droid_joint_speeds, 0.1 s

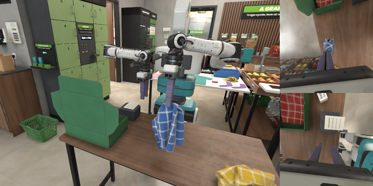R joints 103 42 -93 125 101 -89 -5, 348 -140 182, 0 0 -100, -100 5 0, 40. L joints 109 12 -95 62 99 -91 138, 592 75 278, 18 0 -98, -98 2 -18, 3. Torso joints 402. Base. Camera 1186 205 558, -85 -38 -36, -42 91 2

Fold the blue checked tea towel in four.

[0.01, 0.01, 0.01, 0.00, 0.01, -0.01, 0.00, 0.69, -0.32, -0.01, 0.63, -0.01, -0.54, -0.34, 0.02, 0.96, -0.005, 0.000, 0.000, 0.00]
